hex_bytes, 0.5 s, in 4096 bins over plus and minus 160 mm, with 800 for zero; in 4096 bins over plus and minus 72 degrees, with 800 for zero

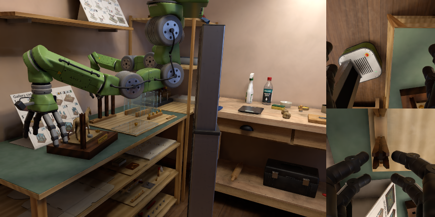R -431 350 1773, 4 100 8, 87 1 -49, 30, tips 18 -23 147, 18 23 147, -18 23 146, -18 -23 146. L -380 310 835, 0 100 0, -88 0 48, 126, tips 18 74 147, 18 -74 147, -18 -74 147, -18 74 147. Base. Camera 1356, 1 23 97, 100 -4 0

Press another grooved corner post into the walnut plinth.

800800800800800800E468008828068007967FB80079E80A80086A80B800800800800800800000800800800800800800800800800800800800800800800
